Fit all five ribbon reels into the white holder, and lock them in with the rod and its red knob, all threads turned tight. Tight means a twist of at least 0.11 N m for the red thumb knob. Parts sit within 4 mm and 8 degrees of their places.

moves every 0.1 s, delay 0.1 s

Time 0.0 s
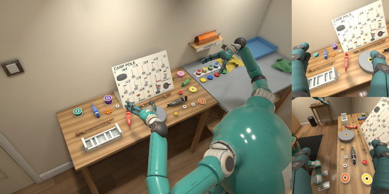C547 R603711510423541452451510587126t500425646i512574647m488574647e689742510 L493706428466534588591534523126t500575645i512426647m488426647e514696302

hold
R500488500
R500469500
R500469499
R500485499
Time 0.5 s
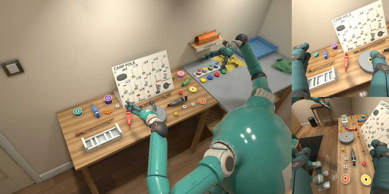C547 R603705510423541452451510587126t500425646i512574647m488574647e688737513 L493706428466534588591534523126t500575645i512426647m488426647e514696302

hold
hold
R500500500
B501502496
B505508487
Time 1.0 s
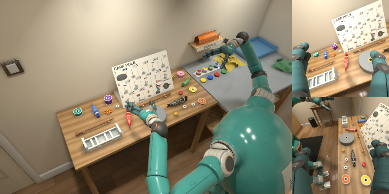C547 R603701510423541452451510587126t500425646i512574647m488574647e688735514 L493706428466534588591534523126t500575645i512426647m488426647e514696302

B511516475
B516523464
B519527455
B521530450
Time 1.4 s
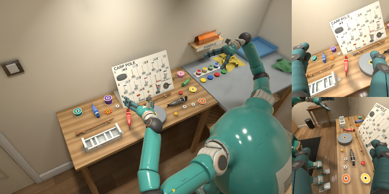C547 R604701510419541457457510590126t500425646i512574647m488574647e689735508 L489706435472534590593534517126t500575645i512426647m488426647e502696309

B522531448
B520529452
B518526457
B514520466
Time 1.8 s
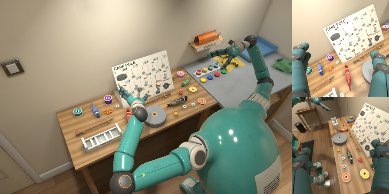C547 R607701509414541470471510595126t500425646i512574647m488574647e691735495 L482707453486534593594534502126t500575645i512426647m488426647e476696326

B509513478
B504505491
hold
hold
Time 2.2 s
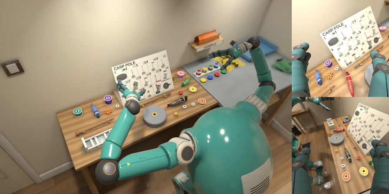C547 R608701509412541476478510597126t500425646i512574647m488574647e692735488 L480707462492534594594534495126t500575645i512426647m488426647e464696336

hold
hold
hold
hold
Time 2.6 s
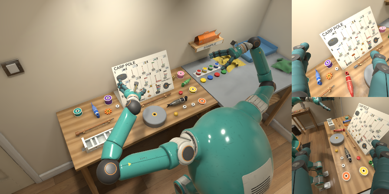C547 R609701509412541476478510597126t500425646i512574647m488574647e692735489 L480706462492534594594534496126t500575645i512426647m488426647e465696336

R495495503495502502500t500503500i500497500m500497500 L503503501499500495500t500497500i500503500m500503500
R489489506490504503500t500512500i500489500m500489500 L505506502498501489500t500488500i500512500m500512500
R486486509486506504500i500489500m500489500 L506509503498501485500t500488500i500512500m500512500
R485487510484507504500t500510499i500489499m500489499 L507510503498501482500t500490500i500511500m500511500
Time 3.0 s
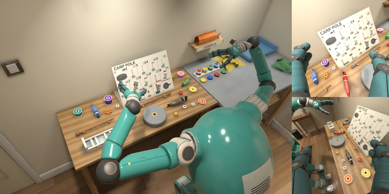C547 R606699510411537476481517597122t500430646i512569647m488569647e691734489 L481708462495536593596526495122t500570646i512431647m488431647e464696336

R486494511484509501500t500507499i500490499m500490499 L508510503498501481500t500493500i500511500m500511500
R488501512486510498500t500506500i500489500m500489500 L507509503498501482500t500494500i500511500m500511500
R489508511487511496500t500506500i500495500m500495500 L505508503498500482500t500495500i500504500m500504500
R490511511487512495500t500506500i500495500m500495500 L503507503498499481500t500494500i500504500m500504500
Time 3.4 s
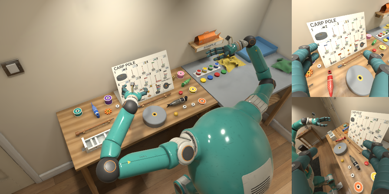C547 R600696515407531479492538592096t500442645i512554646m488554646e691731490 L485712464507538592600499493095t500558646i512446647m488446647e464695337

R492511510486511494500t500504500i500499500m500499500 L500506503499499481500t500495500i500499500m500499500
R493509509486510494500t500504501i500492500m500492500 L499505503499498482500i500507500m500507500
R493506509484509496500t500500501i500498500m500498500 L497505502499497482500t500500499i500502500m500502500
R493504509483508498500t500501500i500498500m500498500 L496505502499497482500t500500499i500501500m500501500
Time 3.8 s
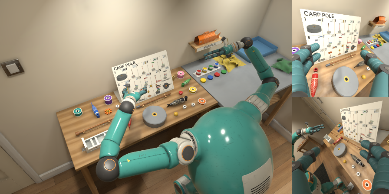C547 R596700520407536488511556582086t500447646i512550647m488550647e694727489 L485715465516536592596471495087t500553646i512449647m488449647e464695338

R493502510483507499500t500513499i500492500m500492500 L495505503500496482500t500486500i500509500m500509500
R493502509483506500500t500503499i500501500m500501500 L495504503500496482500t500497500i500500499m500500499
R493501509482506500500 L494504503499496482500t500493500i500505500m500505500
R494502509482506500500 L493503503499496482500t500505500i500496500m500496500
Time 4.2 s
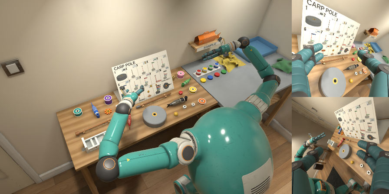C547 R593702524407535489520575563073t500455646i512544647m488544647e694723490 L483717466520532593584446500073t500545646i512455647m488455647e464695338

R494502510483506500500 L494503504499496482500
R493503510483507499500t500499500 L494504504499496482500
R493503510482507500500 L493504504499496482500
R494504510483507500500 L493504504498496482500
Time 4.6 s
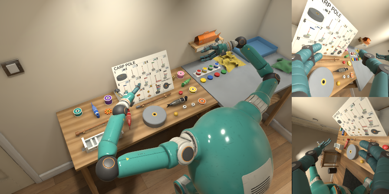C547 R590703528406533489526588539081t500451645i512548647m488548647e693721491 L481718468523527593566425506080t500549646i512452647m488452647e463696339

R494505510483508500500 L494504504498496483500
R495506510483509500500 L493504505498495483500
R495508511484509500500 L493505505497495482500
R495509511484509501500 L493505506496495482500
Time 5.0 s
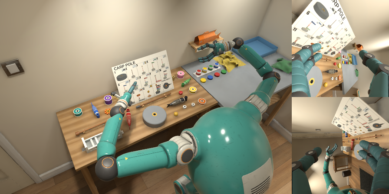C547 R588705532405530492529595511081t500450645i512548647m488548647e693719491 L478720470523523594544411511081t500550646i512452647m488452647e462699340

R496509511484510501500 L491506507496494483500
R497510511485511501500 L491506507496494483500
R497511511485512501500 L491506507496494483500
R497512510485512501500 L490506507496493484500
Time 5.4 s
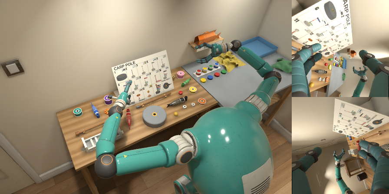C547 R586709537404528499528595484081t500450645i512548647m488548647e694718491 L474722473522523595517403519081t500550646i512452647m488452647e461699343

R498513510486512502500 L490507508496493484500
R498513510487512503500 L489507508496493484500
R499514510487513503500 L489507508497492484500
R500513510487513503500 L488507507497492484500
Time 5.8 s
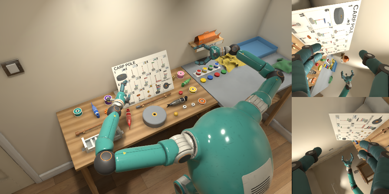C547 R585714542404526511520589459081t500450645i512548647m488548647e696716488 L470725476518523596491404525081t500550646i512452647m488452647e460699346

R500514509487513504500 L488507507496492484500
R500514509488513504500 L488507506496491484500
R501514509488513505500 L488506505497490484500
R502514509488513505500 L487507504497490485500
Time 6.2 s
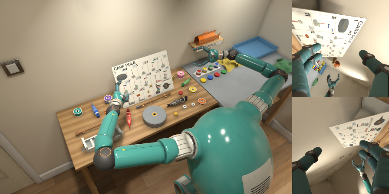C547 R585720546406525525505580440081t500450645i512548647m488548647e698711486 L464728479512524596464410527081t500550646i512452647m488452647e459698350

R503514508487513506500 L487506503496490485500
R503513508487513506500 L487505501496490485500
R503513508487512507500 L488505499497490486500
R502510507487511507500 L488506498497489486500
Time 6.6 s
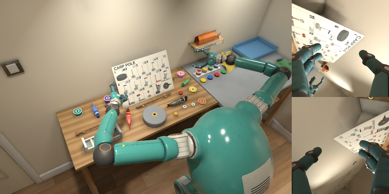C547 R586726550411523538486566427081t500450645i512548647m488548647e699704485 L458730481503527596441423524081t500550646i512452647m488452647e459695352

R503510506487510507500 L488506496496488486500
R504509506487510507500 L488505495496488487500
R504510506486510507500 L489505492495488487500
R504507506486510507500 L489505491495488487500
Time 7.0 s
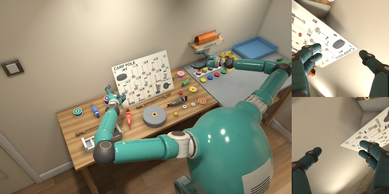C547 R587731553415522548467548419081t500450645i512548647m488548647e697699486 L453733479493532595423438515081t500550646i512452647m488452647e459692352

R504507505486509506500 L489503489495488487500
R503507505486509506500 L489503487495487487500
R502506504485509506500 L489502486495487487500
R501506503484510505500 L490501485494488487500
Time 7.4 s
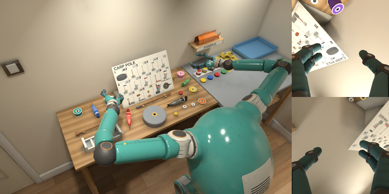C547 R588734556420525554452527417081t500450645i512548647m488548647e696696487 L448735474483541590411455503081t500550646i512452647m488452647e461689350

R500504503485510505500 L489499483494488487500
R499504503485510504500 L489499481493488487500
R498504503485511504500 L490498480493489487500
R497504503485512503500 L490497480493489487500
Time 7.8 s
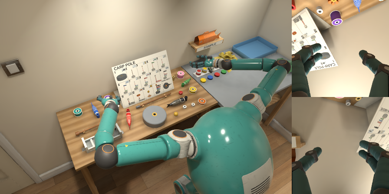C547 R588736557426532559438504421081t500450645i512548647m488548647e694694488 L443735467477553582404473490081t500550646i512452647m488452647e463687346

R496505503486513502500 L489496478493489487500
R494504503487513502500 L488494477494489486500
R493504503488513501500e486501512 L487493476494489486500
R493504503488514500500 L488492477494490486500
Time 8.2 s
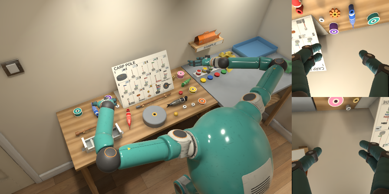C547 R586738559437543565425486435081t500450645i512548647m488548647e690695492 L438733457476565572403491476081t500550646i512452647m488452647e465685342

R492504503489515499500 L488492477495491485500
R491506503490516499500 L490493479496492486500
R490506504491516499500 L493494484498495491500
R490506505491516499500 L497497490499497497500
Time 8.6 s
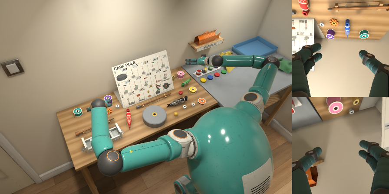C547 R583740560452554569413478456081t500450645i512548647m488548647e682697498 L434730447482575564408509463081t500550646i512452647m488452647e468684338

R490506505491517498500 L499499495
R490507505492517498500 L500500498499499500500
R489508505492517497500
R489508505492517497500
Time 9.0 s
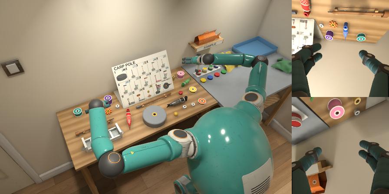C547 R579743563471564571404476482081t500450645i512548647m488548647e670700505 L433729444482576562409512460081t500550646i512452647m488452647e468683336

R489508505492517497500e461503512
R489509505492517497500e463501509
R489510505492517496500 Le499502500
R489511506492516496500
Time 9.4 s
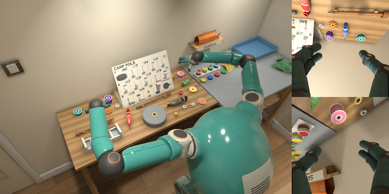C547 R575747565492574567402480510081t500450645i512548647m488548647e654701511 L433729444482576562409512460081t500550646i512452647m488452647e468683337

R489513506492516496500
R490511507494516497500
R491518506495513498500
R492523506497510500500
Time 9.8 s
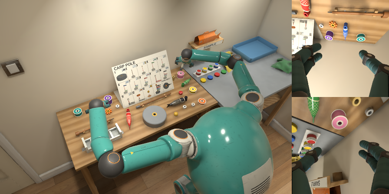C547 R571752567512581558407489536081t500450645i512548647m488548647e636704512 L433729444482576562409512460081t500550646i512452647m488452647e468684337

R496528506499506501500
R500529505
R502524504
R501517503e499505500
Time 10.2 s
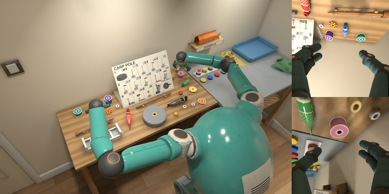C547 R569763570518583554411490545081t500450645i512548647m488548647e629710512 L433729444482576562409512460081t500550646i512452647m488452647e468684337

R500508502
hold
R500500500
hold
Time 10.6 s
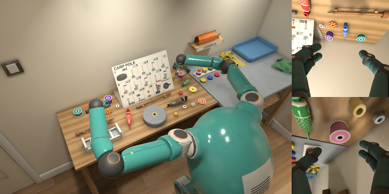C547 R569768570517582554411490545081t500450645i512548647m488548647e629711512 L433729444482576562409512460081t500550646i512452647m488452647e468684337

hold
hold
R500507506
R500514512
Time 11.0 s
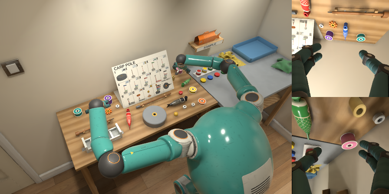C547 R569768571517582554411489545081t500450645i512548647m488548647e629712512 L433729444482576562409512460081t500550646i512452647m488452647e468684337

R501518515
R500519515
R500522513
R500523510
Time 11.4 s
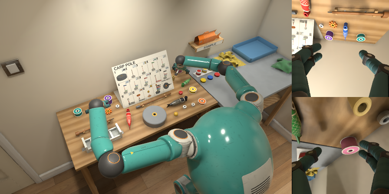C547 R570775576517583554411490545081t500450645i512548647m488548647e626716511 L433729444482576562409512460081t500550646i512452647m488452647e468684337

R501519506
R500512502
R500505501500500500500
hold
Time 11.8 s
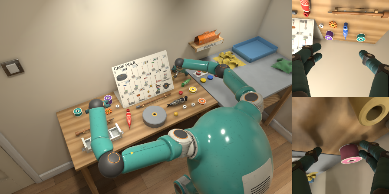C547 R570783579517583554411490545081t500450645i512548647m488548647e623720510 L433729444482576562409512460081t500550646i512452647m488452647e468684337

hold
R500492500t500505500i500496500m500496500 L497501505
R500485501500499500500i500495500m500495500 L495503509
R500483508501496500500i500495500m500495500 L494503509
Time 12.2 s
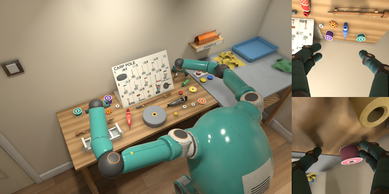C547 R570782579517583554411490545080t500451645i512548647m488548647e623720510 L432729444482576562409512460081t500550646i512452647m488452647e468684337

R500485513502493500500t500503500i500496500m500496500 L495502507
R500488513503489499500 L498501504
R501493510504486499500t500499500i500498500m500498500
R502496509504484500500t500503500i500496500m500496500
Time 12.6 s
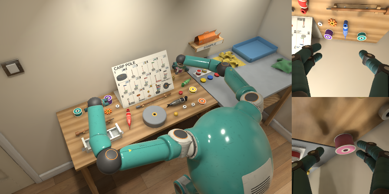C547 R569776584512581557407489535070t500456645i512543647m488543647e625717511 L431730447482576562409512460081t500550646i512452647m488452647e466685340

R501496509504484500500t500501500i500499500m500499500e519495503 L500500500
R500496510504484500500i500501500m500501500e517494502
R500495510504485499500
R501495511502491500500i500501500m500501500
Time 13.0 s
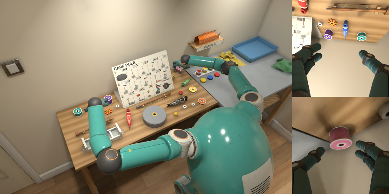C547 R569774588498577563401488511067t500457645i512541647m488541647e634715512 L431731447482576562409512460081t500550646i512452647m488452647e466685340

R500497510 L500500500500501500500
R500498506
L500501500500500500500
R500499501
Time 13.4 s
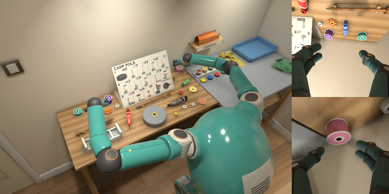C547 R569772591493576564401488503068t500457645i512542647m488542647e635715512 L430730447483576562409512461081t500550646i512452647m488452647e466685340

L500500500
hold
R500501499
R501507497
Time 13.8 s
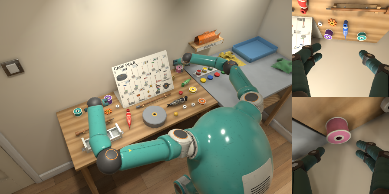C547 R569772592493576564401488503068t500457645i512542647m488542647e634715512 L430731447482576562409512460081t500550646i512452647m488452647e466685340

R502514495500500499500
R501521495
R501524497
R501519499
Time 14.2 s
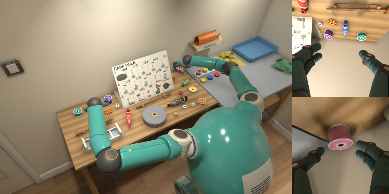C547 R570777590493576564401489503068t500457645i512542647m488542647e635717512 L430731447482576562409512460081t500550646i512452647m488452647e466685340

R500512500
hold
hold
hold
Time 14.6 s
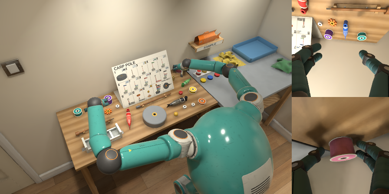C547 R570783590493576564401489503068t500457645i512542647m488542647e634720512 L430731448482576562409512460081t500550646i512452647m488452647e466685340

R500500500
Rt500509500i500491500m500511500
Ri500485500m500514500
Ri500486500m500513500
Ri500486500
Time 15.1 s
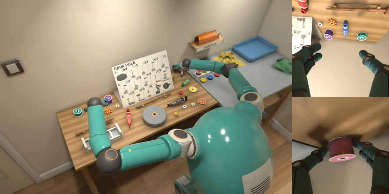C547 R570783590493576564401489503061t500464645i512532647m488552647e634720512 L430731448482576562409512460081t500550646i512452647m488452647e466685340

Rt500504500i500487500
Rt500506500i500486499
Rt500510499i500486498m500501500
Rt500513498
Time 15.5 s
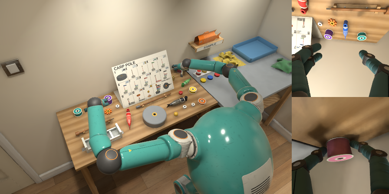C547 R570783590493576564401489503063t500462646i512528648m488557647e634720512 L430731447482576562409512460081t500550646i512452647m488452647e466685340

Rt500516497
Rt500518496
hold
hold
